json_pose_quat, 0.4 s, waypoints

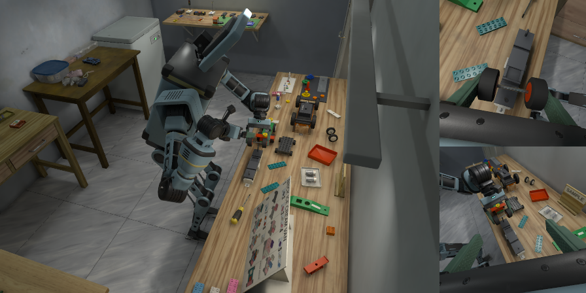R 334 -291 352, 39 73 -56, 90 -42 9, 110. L 382 -72 122, 1 -55 -83, -100 -2 0, 95. Base. Camera 526 -1294 1127, -21 74 -64, 97 24 -4
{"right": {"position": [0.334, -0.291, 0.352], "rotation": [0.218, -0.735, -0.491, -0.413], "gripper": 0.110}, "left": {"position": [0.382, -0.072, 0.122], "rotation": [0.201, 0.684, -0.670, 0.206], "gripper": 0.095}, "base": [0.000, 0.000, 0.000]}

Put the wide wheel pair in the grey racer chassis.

{"right": {"position": [0.334, -0.290, 0.352]}, "left": {"position": [0.381, -0.080, 0.080], "rotation": [0.213, 0.649, -0.703, 0.198], "gripper": 0.086}}
